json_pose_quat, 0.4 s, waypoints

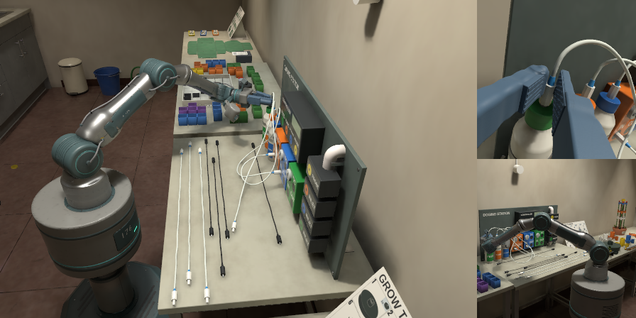R 545 617 211, 99 -11 2, -11 -99 -1, 11. Base. Camera 821 -759 849, -24 79 -56, 96 30 1
{"arm": {"position": [0.545, 0.617, 0.211], "rotation": [0.034, 0.699, -0.043, 0.713], "gripper": 0.011}, "base": [0.000, 0.000, 0.000]}

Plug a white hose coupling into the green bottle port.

{"arm": {"position": [0.544, 0.617, 0.194], "rotation": [0.039, 0.709, -0.036, 0.703], "gripper": 0.000}}
